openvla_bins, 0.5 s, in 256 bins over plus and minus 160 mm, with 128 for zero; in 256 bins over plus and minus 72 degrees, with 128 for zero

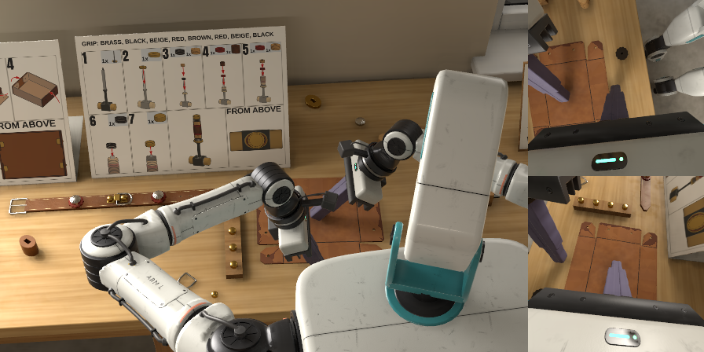R 109 73 1734, -56 54 63, -3 -77 63, 0. L 103 168 1652, 35 59 72, 2 77 -64, 0. Base. Camera 1407, -2 -64 -77

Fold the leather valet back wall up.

128 132 133 128 128 128 0 128 123 139 128 128 128 0 128 128 128
